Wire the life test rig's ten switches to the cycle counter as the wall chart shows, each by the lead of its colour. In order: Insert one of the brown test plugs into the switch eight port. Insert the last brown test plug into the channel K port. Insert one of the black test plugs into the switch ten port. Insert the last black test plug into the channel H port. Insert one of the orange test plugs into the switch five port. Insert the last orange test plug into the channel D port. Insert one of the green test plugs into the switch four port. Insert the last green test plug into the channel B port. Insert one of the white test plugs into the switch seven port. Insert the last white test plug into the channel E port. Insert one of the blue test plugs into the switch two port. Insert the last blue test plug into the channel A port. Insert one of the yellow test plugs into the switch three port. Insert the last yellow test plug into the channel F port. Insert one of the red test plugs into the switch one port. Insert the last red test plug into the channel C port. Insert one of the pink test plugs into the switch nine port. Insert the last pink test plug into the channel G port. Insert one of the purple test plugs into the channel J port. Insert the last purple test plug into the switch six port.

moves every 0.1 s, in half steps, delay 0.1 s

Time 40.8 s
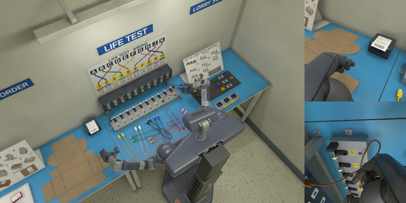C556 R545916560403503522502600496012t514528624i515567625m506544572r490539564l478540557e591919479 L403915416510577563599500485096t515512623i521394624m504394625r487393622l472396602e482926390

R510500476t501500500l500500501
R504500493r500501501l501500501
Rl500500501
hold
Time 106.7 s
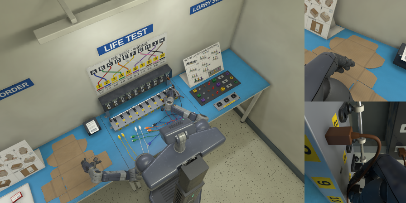C556 R533947561561566545452485587002t510535624i517561626m506545563r490543556l478541551e580908472 L371915397510577563599500485096t515512623i521394624m504394625r487393622l472396602e450926372

Rt504494500i499506499r500498508l501498507
R501496499t503495500i499507500
Rt502496500i499503500m500500502
hold
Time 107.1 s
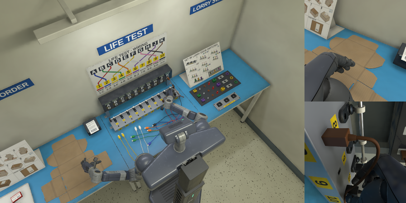C556 R532946561562566543452489587011t515528624i515565625m506544573r490540565l479539558e579907474 L371915397510577563599500485096t515512623i521394624m504394625r487393622l472396602e450926372

Rm500500501r500500501l500500501
hold
Rt501500501
R494496494
R484492487t500501501
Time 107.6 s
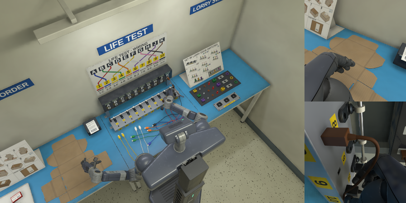C556 R532946561562566543452489587014t516526624i515566625m506544574r490540566l479539560e579907474 L371915398510577563599500485096t515512623i521394624m504394625r487393622l472396602e450926372

R479476479
R481456470
R497436460497502503500
R522420446494506509500t499501499e530496495
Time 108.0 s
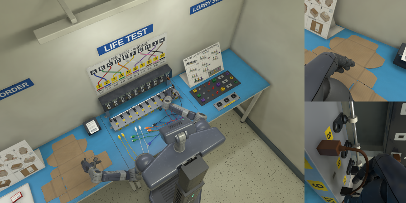C556 R528940557562566543452489587013t516527625i515566625m506544574r490540566l479539560e578907474 L371915398510577563599500485096t515512623i521394624m504394625r487393622l472396602e450926372

R532426433486512520500
R527450421475520531500
R506472416466522537500
R478488422461520540500
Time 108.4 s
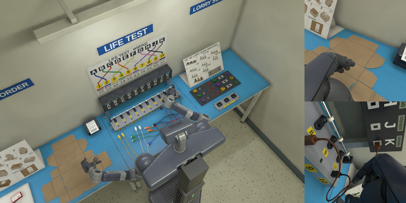C556 R532926542554579530461492592012t515528624i515566625m506544574r490540566l479539560e584908471 L371915397510577563599500485096t515512623i521394624m504394625r487393622l472396602e450926372

R457498430458516540500e469504506
R450502434458512540500
R450504437461506543500
R450506437462498547500
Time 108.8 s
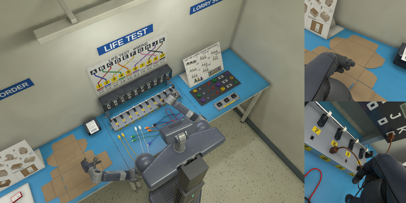C556 R523925525528596499472510595012t515528624i515566625m506544574r490540566l479539560e578911470 L371915398510577563599500485096t515512623i521394624m504394625r487393622l472396602e450926372

R450506440468492550500
R450510440475488551500
R448516438479486553500
R447520437485484555500
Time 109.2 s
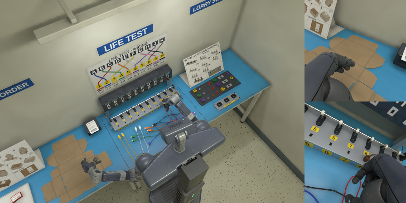C556 R510927511493597475461520590012t515528624i515566625m506544574r490540566l479539560e575918462 L371915397510577563599500485096t515512623i521394624m504394625r487393622l472396602e450926372

R446530435491486555500
R446546435493488555500
R458558448498492545500
R480566472499498527500
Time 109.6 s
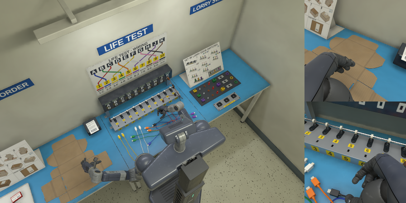C556 R496934496457583465445507583012t515528624i515566625m506544574r490540566l479539560e573928438 L371915397510577563599500485096t515512623i521394624m504394625r487393622l472396602e450926372

R493562490499500513500
R500548497
R503528500
R503510500
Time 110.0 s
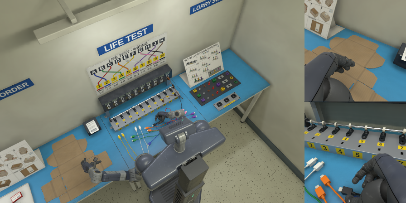C556 R492947493447577463443500582012t515528624i515566625m506544574r490540566l479539560e569930424 L371915397510577563599500485096t515512623i521394624m504394625r487393622l472396602e450926372

hold
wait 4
R503498500
hold
hold
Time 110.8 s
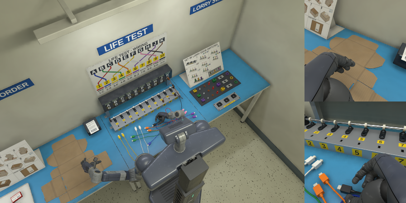C556 R493948493447577464443500582012t515528624i515566625m506544574r490540566l479539560e569930424 L371915397510577563599500485096t515512623i521394624m504394625r487393622l472396602e450926372

hold
R487506499
R473514496
R473520496
R480524495
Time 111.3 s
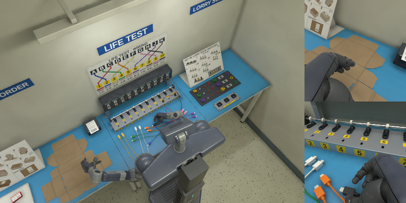C556 R489950492447577463443500582012t515528624i515566625m506544574r490540566l479539560e569930425 L371915397510577563599500485096t515512623i521394624m504394625r487393622l472396602e450926372

R490524496
R499522499
R503516500
R503510500
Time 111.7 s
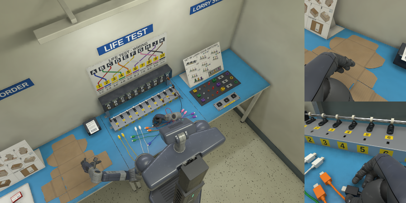C556 R486956492447577464443500582012t515528624i515566625m506544574r490540566l479539560e569930425 L371915397510577563599500485096t515512623i521394624m504394625r487393622l472396602e450926372

R503506500
R501504499500498500500
hold
hold
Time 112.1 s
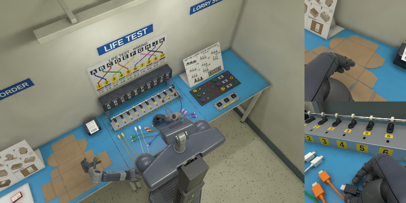C556 R487956492447577463443500582012t517528624i515566625m506544574r490540566l479539560e569930425 L371915397510577563599500485096t515512623i521394624m504394625r487393622l472396602e450926372

Rt497500500
Rt497500501
Rt496500501
hold
Rt496499500
Rt496499500
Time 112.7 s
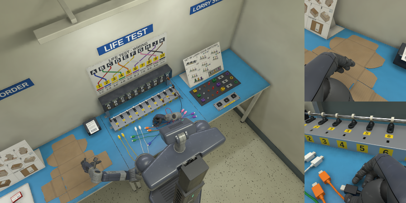C556 R487956492447577463443500582012t516528625i515566625m506544574r490540566l479539560e569930425 L371915397510577563599500485096t515512623i521394624m504394625r487393622l472396602e450926372

Rt497506499i500497500
Rt498506499i500496500
Rt499506499
Rt499505500i500496500
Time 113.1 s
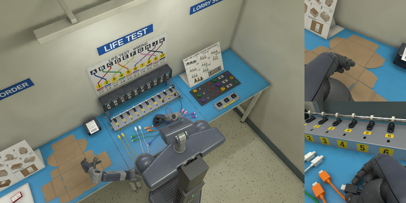C556 R487957492448577463443501582007t516532625i515564625m506544574r490540566l479539560e569930425 L371915397510577563599500485096t515512623i521394624m504394625r487393622l472396602e450926372

Ri500496500
Rt500502499i501497499
Rt500511497i502489497m500500498r500500498l500501498
Rt501517494i503483494m500500497r500500497l501500497
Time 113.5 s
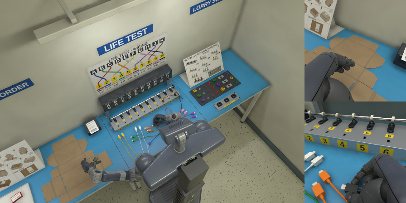C556 R487957492448577463443500582005t516533625i516562625m506544574r490540566l479539560e569930425 L371915397510577563599500485096t515512623i521394624m504394625r487393622l472396602e450926372

Rt501514496i502487496l501501497
Rt500509498i501492498m500500497r500500497l501501497
Rm500500497r500500497
Rm500500497l500500498
Rt500509497m500500497r500500497l500500498
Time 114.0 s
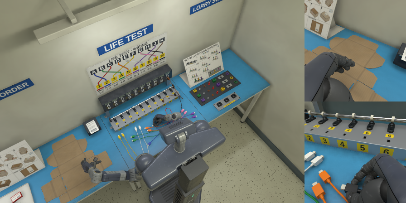C556 R486957492448577463443500582004t516534625i516561626m506544570r490540562l479540556e569930425 L371915397510577563599500485096t515512623i521394624m504394625r487393622l472396602e450926372

R501498499
R501486499m500500497r500501497l500501498
R503470500
R504450501m500500497l500501498
